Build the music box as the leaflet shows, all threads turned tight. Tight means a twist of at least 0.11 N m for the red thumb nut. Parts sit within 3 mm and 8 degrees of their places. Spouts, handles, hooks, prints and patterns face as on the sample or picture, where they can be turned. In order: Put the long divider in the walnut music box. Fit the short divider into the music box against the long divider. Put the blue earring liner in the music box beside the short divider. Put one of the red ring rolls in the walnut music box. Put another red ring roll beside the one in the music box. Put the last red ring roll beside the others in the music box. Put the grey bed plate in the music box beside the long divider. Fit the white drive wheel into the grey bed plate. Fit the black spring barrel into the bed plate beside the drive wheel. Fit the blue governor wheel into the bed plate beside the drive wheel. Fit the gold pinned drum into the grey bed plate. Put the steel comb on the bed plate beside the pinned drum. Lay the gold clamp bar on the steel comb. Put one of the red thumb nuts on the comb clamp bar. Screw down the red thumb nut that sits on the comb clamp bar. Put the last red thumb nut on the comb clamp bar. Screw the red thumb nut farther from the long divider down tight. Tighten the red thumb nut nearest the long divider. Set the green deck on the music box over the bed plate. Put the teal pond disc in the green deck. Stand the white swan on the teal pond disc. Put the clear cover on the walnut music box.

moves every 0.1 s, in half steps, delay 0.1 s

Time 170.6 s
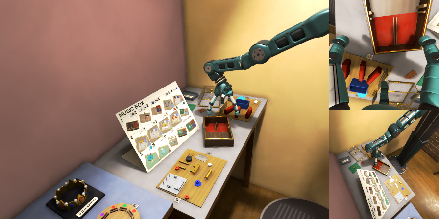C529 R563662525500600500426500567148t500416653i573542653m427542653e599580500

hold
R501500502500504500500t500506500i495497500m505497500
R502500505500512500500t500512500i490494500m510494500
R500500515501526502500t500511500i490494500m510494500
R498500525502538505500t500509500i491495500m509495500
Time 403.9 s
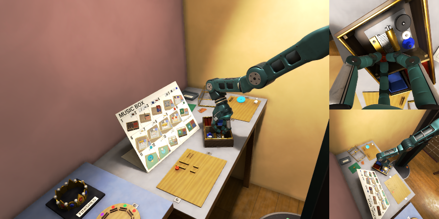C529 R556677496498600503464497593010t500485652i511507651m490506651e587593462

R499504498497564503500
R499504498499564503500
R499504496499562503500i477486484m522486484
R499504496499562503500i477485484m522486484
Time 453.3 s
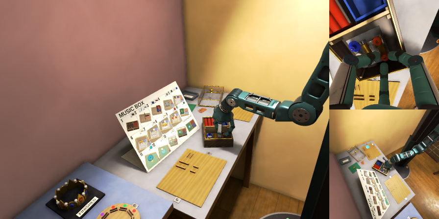C529 R555676485499600501553501415020t500481652i516509652m485509651e612612425

R501510497
Rt500501500i500500501
Rt500504500i497498501m502499501
R501510497499504498500m502499501
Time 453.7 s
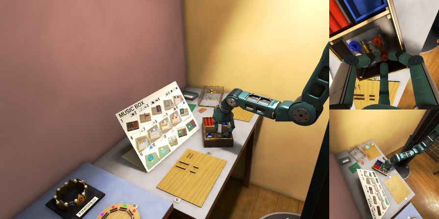C529 R555676485499600500553501415019t500482652i515509653m485509652e612613425

R501510497501506497500t500504500i496498500m503498501
R502508499501508497500t500501500i498499499m500500499
R501506497499516498500t500503498i493496496m504498497
R501506497499526498500t500505497i491495495m507496496
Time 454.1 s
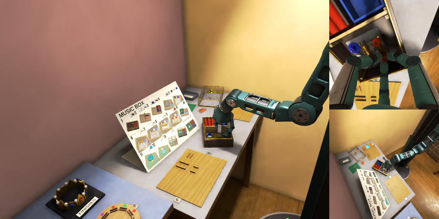C529 R555676485500600500547500412012t500486652i513507652m488507651e611612425

R499506498500542500500t500506497i491495495m508496496
R499504498500558500500i491495495
R499504496500582500500
R499506498500602500500
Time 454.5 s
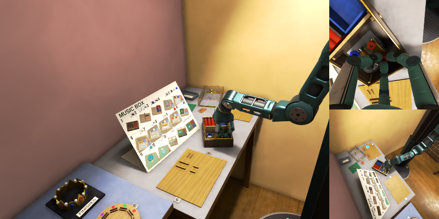C529 R555676485500600500509500400011t500486651i512507652m489506651e607611426

R499506498500612500500
R499504498500614500500
R499504498500614500500t500506497i490494495m507496496
R499504496499614498500
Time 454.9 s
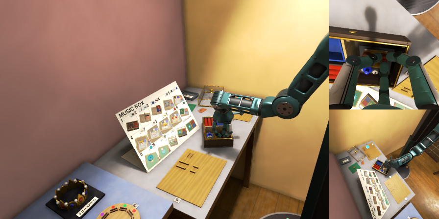C529 R555676486499600501435500424010t500486651i512507651m489506651e596607433

R497504497499616498500
R497506497499616498500t500504499i495497498m504497498
R497506499499614498500t500503499i497498499m503498499
R497506499499616498500
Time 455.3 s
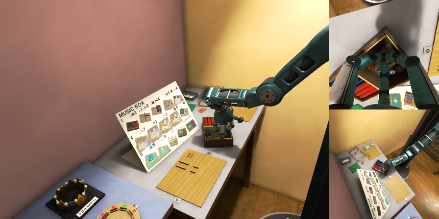C529 R555676485499600500400499494011t500486652i511507652m489506651e586597445

R499504498501616497500
R499504498499614498500
R499504498500614500500
R499504498500614500500
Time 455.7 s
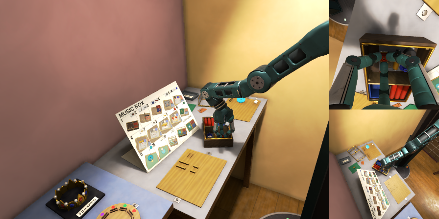C529 R555676485500600501428499569011t500486652i512507652m488507651e584591454

R499504498500614500500
R499504498498614501500
R499504498498614501500i496497497m503497498
R500504500498614501500i496497497m503497498
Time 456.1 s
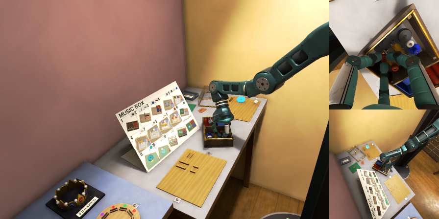C529 R555676485500600501500499600011t500486652i512507652m488507651e593597453

R499506498500614500500i496497498m503496498
R499504498500614500500i496497498m503496498
R499504498501614502500i496497498m503496498
R499506498501614502500i496497498m503496498
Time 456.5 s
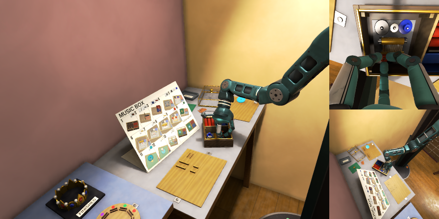C529 R555676485501600501573499568011t500486651i512507652m488507651e604606444

R501504497501614502500i496497498m503496498
R501504497498614501500i496497498m503496498
R499504498498612501500i496497498m503496499
R499504498500610500500i496496498m502497499
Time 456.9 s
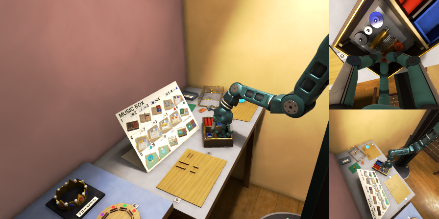C529 R555676485501600500600499494011t500486651i512507652m488507651e611611432

R499504498503598501500i496496498m503496499
R499504498503582501500m502497498
R499506498501552502500i496497498m501497499
R497506497500524500500i496497498m501497499
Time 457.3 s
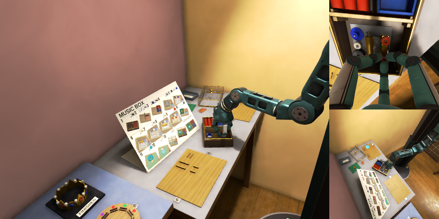C529 R555676485499600500581501442010t500487651i512507652m489506651e613613426

Rt500503498i496497498m501497499
Ri496496498m501498499
Ri496497498m501498499
R499504496t500501500i498498499m500499500
R499498496t500499501i501500500
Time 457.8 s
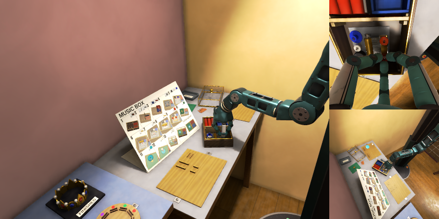C529 R555676485500600500580501440009t500487651i512507652m490506651e613613426

R499494496499492498500t500498501m499501500
R499490498500480500500t500498500i501501500m498501500
R500488500500460500500t500497500i502501500
R502490499500440500500m497501500
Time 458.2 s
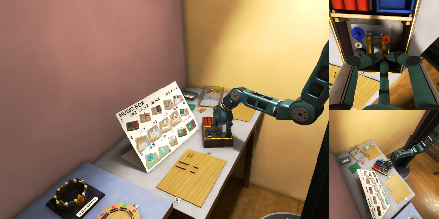C529 R555674485500600500588500452013t500485651i513508652m488507651e613613426

R501496502499418498500t500497501i503501500m497502501
R501500502497400499500m497502501
R499500503497392499500
R499500503497390499500t500499500m498501501
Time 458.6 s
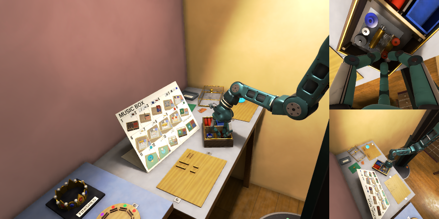C529 R555674485501600500599499517019t500482652i516509652m485509651e609610434

R499500503496390500500t500499500
R499498503496390500500
R499498503496390500500
R500500500496390500500
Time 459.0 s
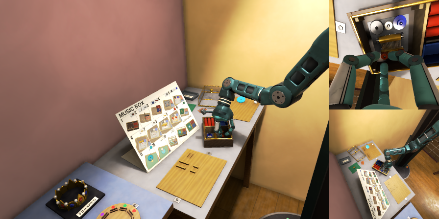C529 R555674485502600499556500583021t500481652i516509652m484509652e600603448

R500500500494390500500
R498500501494390500500
R497498499494390502500
R499498498494390502500
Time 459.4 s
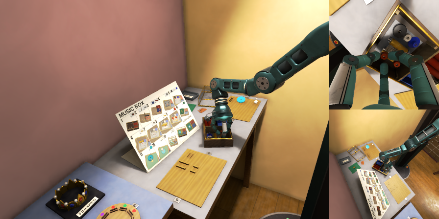C529 R555674486503600497480503598021t500481652i516509652m484509652e588592457

R499500498494390502500
R499500498495390504500
R499500498497390503500
R499500498497390503500
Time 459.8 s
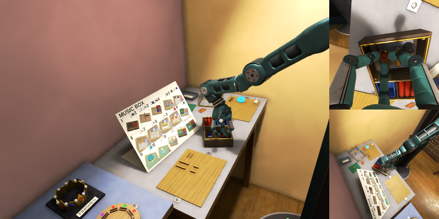C529 R555674486503600497416504554021t500481652i516509652m484509652e580587456

R501500497497390503500
R501500497497390503500
R501500497500392504500
R502500499500392504500
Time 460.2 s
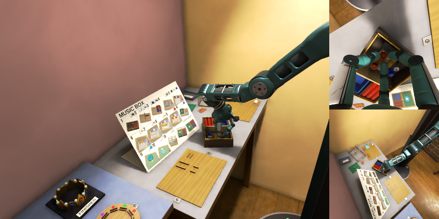C529 R554674485503600497402502478021t500481652i516509652m484509652e585598444

R501500497500390504500
R501500497499390503500
R501500497501398502500
R502500499501414504500
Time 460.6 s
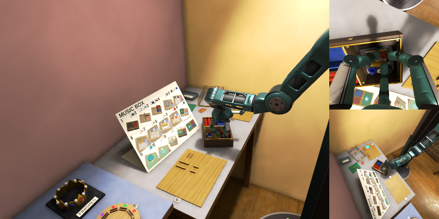C529 R555674485502600498446500416021t500481652i516509652m484509652e597607433

R502502499501436504500
R502506499501460502500
R500512500503480501500
R500520500
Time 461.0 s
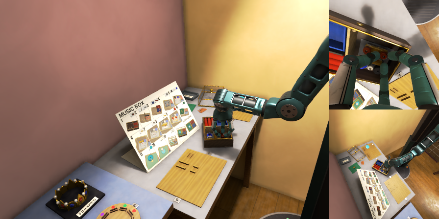C529 R555675485501600500477500403021t500481652i516509652m484509652e603610429

R499518498501498502500
hold
hold
hold
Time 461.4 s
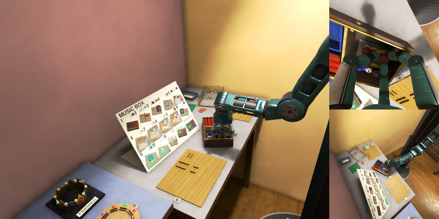C529 R555677485500600500478500403021t500481652i516509652m484509652e603610429

R502500499500502500500t500503500i497498500m503498500
R500500500500504500500t500504500
R500500500500506500500t500504500i496498500m504498500
R500500500500508500500t500501500i499500500m501499500
R500500500500516500500t500505498i494497497m506497497
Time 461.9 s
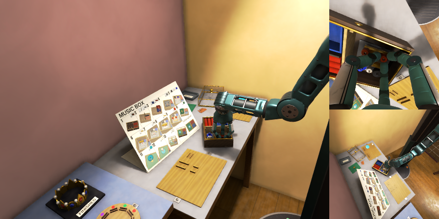C529 R555677485500600500474500403015t500484653i513508652m487508652e602610429

R500500500500528500500t500508496i490494494m510495494
R500500500500544500500t500509495
R500500500500562500500t500510496i490494495m510494495
R500498500500584500500t500509496
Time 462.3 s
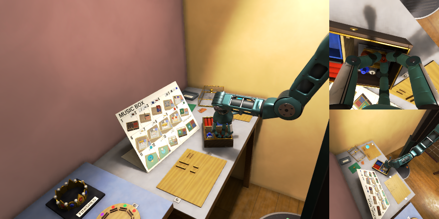C529 R555677485500600500451500413012t500485652i512507651m488507651e598608432

R500498500500602500500
R497502499500612500500t500509495i489494493m513492492
R497504497502614499500t500509495i488493491m516491490
R495506498502614499500i486492491m516490490
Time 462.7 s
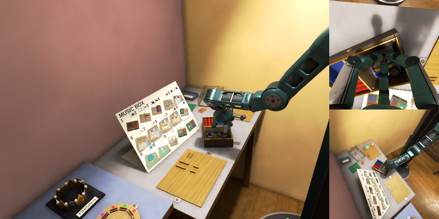C529 R555676485499600500406499467009t500488651i511506652m488507652e587600442

R497506497499616498500t500504499i493497497m508495496
R499508498498614501500t500502500i498499500m502499500
R499508498498614501500
R499508498498614501500t500503498
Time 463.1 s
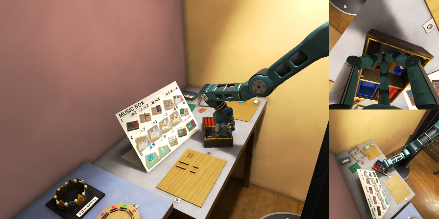C529 R555676485500600501411499546008t500486652i510506650m490506650e583591453

R499508498498614501500
R499508498499614503500
R499508498501614502500
R501508497501614502500
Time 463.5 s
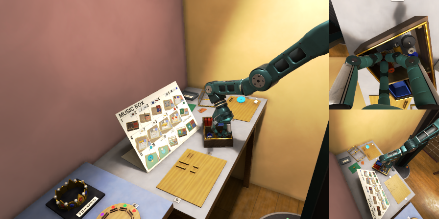C529 R555676485501600501473499596008t500487651i510506651m490506651e590594455

R501508497499614503500m503497498
R501508497499614503500t500503499m503497498
R501508497501614502500m503497498
R501508497501614502500m503497499
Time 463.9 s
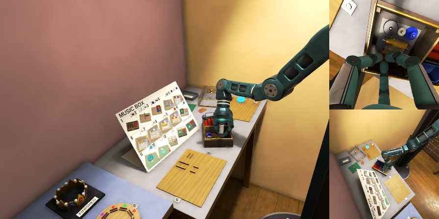C529 R555676485501600500552499586007t500487651i510506651m490506650e601604446

R501508497501616502500m503497499
R501508497501616502500m503497499
R500508496503614501500m503497498
R500508496503612501500m503497498
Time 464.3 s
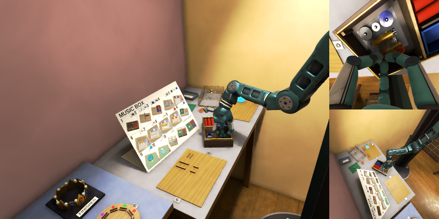C529 R555676485501600500598499520007t500487651i510506651m490506651e610610434

R499508496503608501500m502498499
R497508499503594501500m501498499
R499508498503574501500m501498500
R499508498501544502500
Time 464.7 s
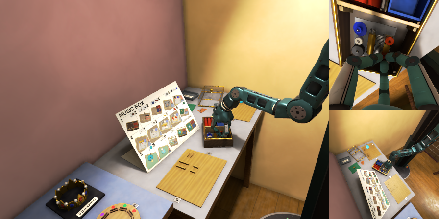C529 R555676485501600500587499451007t500488651i511506651m491505650e613612426

R499508498501518502500i496498498m502498500
Rm501498500
Rm501498499
Ri497498499m501499500
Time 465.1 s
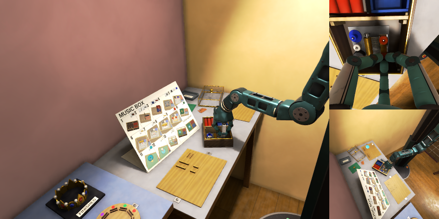C529 R555676485500600500580500440006t500488651i510506651m491505650e613613426

R498504501t500501500i499499500m500499500
R497498499t500499500i501500500m499500500
R497494499502490499500i501501500m499501500
R500490500502476499500t500498500i502501500m498501500
R501488502500454500500t500497500i502501500m497502500
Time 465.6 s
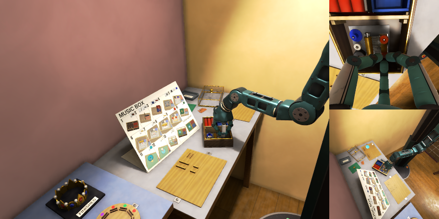C529 R555675485500600500582500443008t500487651i511507651m491505650e613613426

R501492502500434500500t500497501i503502501m496502501
R501496502497414499500t500496501i503502501m495503502
R501500502497400499500i503502501
R499500503497394499500t500497501
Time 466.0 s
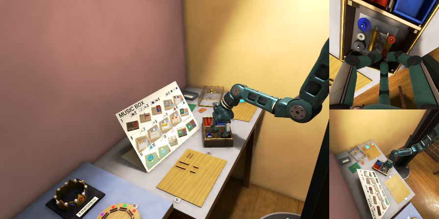C529 R555674485501600500600499492016t500483652i514508652m486508651e611611432

R499500503496392500500m498501501
R499498503496392500500
R499498503496392500500
R500500500496392500500
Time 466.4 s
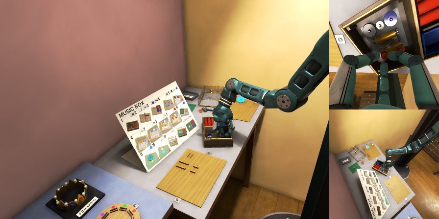C529 R555674485502600499577499564021t500481652i516509652m484509652e603605445

R500500500494392500500
R498500501494392502500
R498498501494392502500
R499498498496402501500
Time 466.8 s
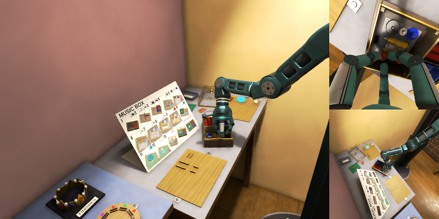C529 R555674485503600497509502600021t500481652i516509652m484509652e591594456

R499500498496418501500
R499502498498442501500
R499506498501464502500
R499514498504482505500
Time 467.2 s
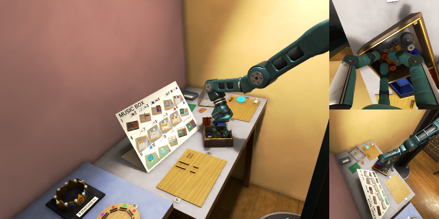C529 R555674485504600497457504590021t500481652i516509652m484509652e585589458

R501520497507494506500
R502514499
hold
hold
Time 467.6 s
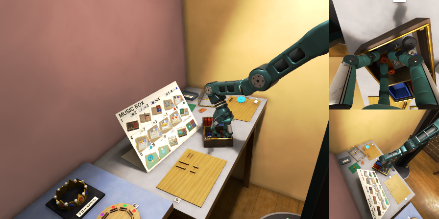C529 R555677485501600500453500588021t500481652i516509652m484509652e586591456

hold
Rt500505500i496498500m504498500
R500500500
Rt500505500m504497500
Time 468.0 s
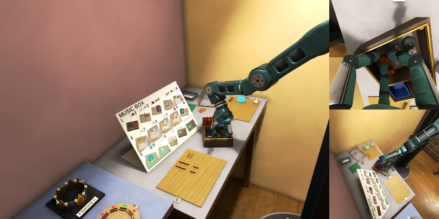C529 R555677485501600500453500588017t500483652i515508652m485509653e586591456

Ri496498500m501500500
R498500501t500504498i496498498m505497497
Rt500512494i486492492m515491491
Rt500519489i478487484m524486483
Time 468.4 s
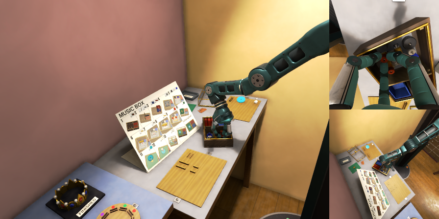C529 R555677485501600500453500588012t500486652i512507652m487508652e586591456

R500500500501500502500t500521488i476486482m526485481
hold
R501498502500502500500i477487484
R501498502500504500500
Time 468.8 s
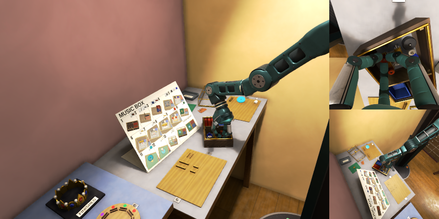C529 R555677485500600500453500588010t500487652i511506651m487507652e586591456

R501500502500506500500
R501502502500512500500
R501504502500520500500
R501504502500534500500
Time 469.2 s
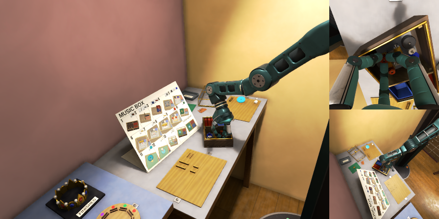C529 R555677485500600500461500592010t500487652i511506651m488507652e587591456

R501504502500550500500
R501504502500562500500
R501504502500566500500
R501502502501568502500
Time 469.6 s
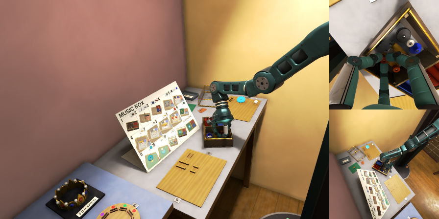C529 R555677485501600500500500600010t500487652i511506651m488507652e592595455

R502504499501570502500
R502504499500568500500
R502504499500568500500
R502504499500568500500
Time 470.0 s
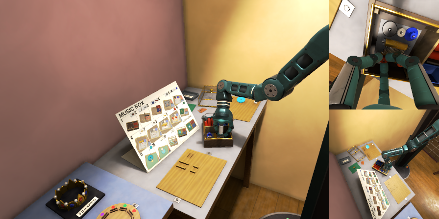C529 R554677486501600501546499589009t500487652i510506651m488507652e599601449

R503504497501570502500
R503506497501570504500
R503506497501570504500
R501504497501570502500
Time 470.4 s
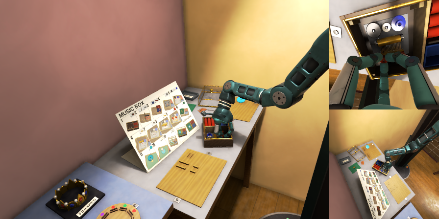C529 R555677486501600501582499557010t500488652i510506651m487507652e605607442

R500504496501570502500
R500504496501568502500
R500504494501568502500
R498504494501570502500i477488484m526484481
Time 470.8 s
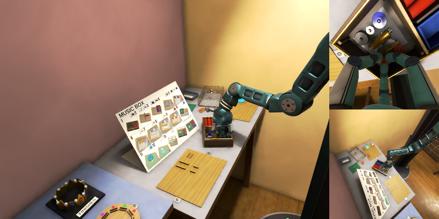C529 R555677486501600501599499512010t500487652i511506651m487507652e610610434

R498504494501570502500i477488484m525484481
R496504495501570502500i477488484m525484482
R497504497500568500500
R495504498500562500500i478489485m523485483
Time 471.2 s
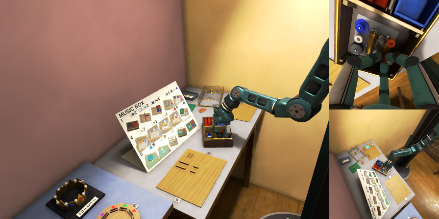C529 R556677485500600500594500465009t500484653i509505651m490506652e612612428

R493506498503550501500t499523487i480490486m522486483
R491508499504536500500i481490487m521486484
R496512500502522499500t500518490m518490488
R496514501499512498500t500510495i485491490m515491490
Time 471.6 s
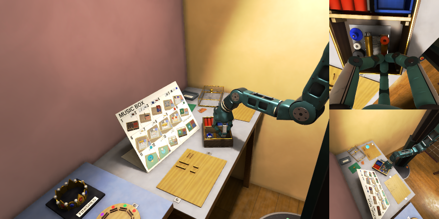C529 R555676485499600501581501442003t500491650i509505650m492505650e613612426

R498514501499506498500t500510494i484491489m516491489
Rt500511494i483490488m517490489
Rt500512493i482489487m518490487
Ri481489486m519489487
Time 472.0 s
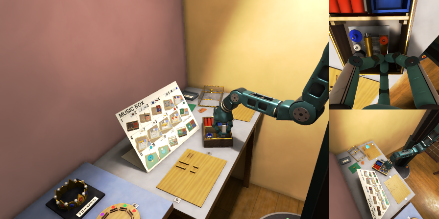C529 R555676485500600501580501440003t500492650i509505650m492505650e613613426

R498510501t500511494i482490488m517490488
R498504501t500503498i491495494m508495495
R498496501499498498500t500494502i502501500m497502501
R497490499500492500500t500490503i507504502m492505502
R497488499500480500500t500488503i508505502m491505502
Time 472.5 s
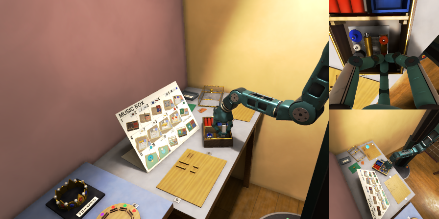C529 R555675485500600500581500441005t500489650i510506650m491505650e613613426

R501492497500466500500t500493502i507504502m493504502
R502494499500448500500t500498500i503502501m497501501
R502498499500428500500
R500500500500422500500t500501500
